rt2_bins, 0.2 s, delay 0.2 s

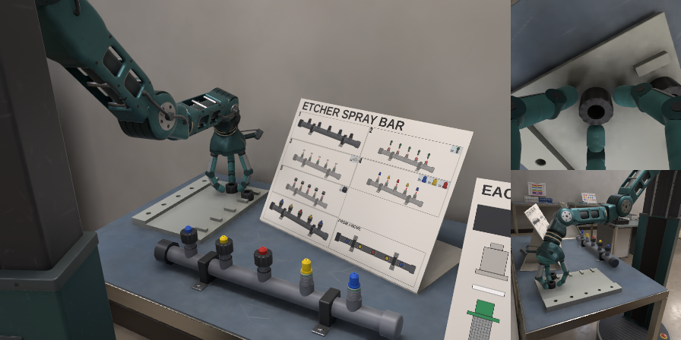R 597 -151 32, -1 0 -100, -99 -13 1, 39, tips 0 -28 152, 24 14 152, -24 14 152. Base. Camera -610 -416 556, 92 15 -37, 14 -99 -6

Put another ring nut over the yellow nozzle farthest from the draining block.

0 128 128 128 128 128 128 201 128 130 128 125 127 128 130 126 128 128 128 128
